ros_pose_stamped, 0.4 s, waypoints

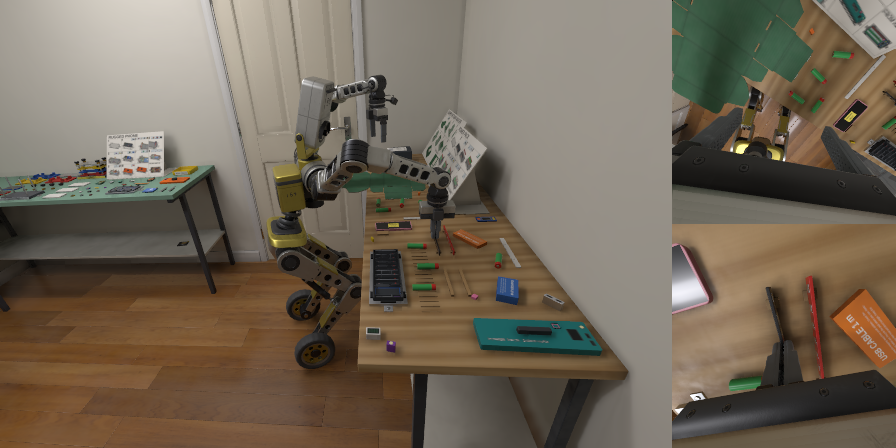R 375 -482 23, 0 0 -100, 94 -35 0, 3. L 337 -53 288, 0 0 -100, 0 -100 0, 110. Base. Camera -164 -1367 612, 18 87 -46, 96 -25 -9
right_pose: {position: {x: 0.3748, y: -0.4819, z: 0.0233}, orientation: {x: -0.822, y: -0.569, z: 0.001, w: 0.002}}
right_gripper: {position: 0.0030}
left_pose: {position: {x: 0.3371, y: -0.0530, z: 0.2880}, orientation: {x: -1.000, y: 0.000, z: 0.000, w: 0.000}}
left_gripper: {position: 0.1100}
base: {forward: 0.0000, left: 0.0000, turn_left: 0.000}

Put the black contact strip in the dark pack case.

right_pose: {position: {x: 0.3491, y: -0.4907, z: 0.0834}, orientation: {x: -0.822, y: -0.569, z: 0.002, w: 0.002}}
right_gripper: {position: 0.0003}
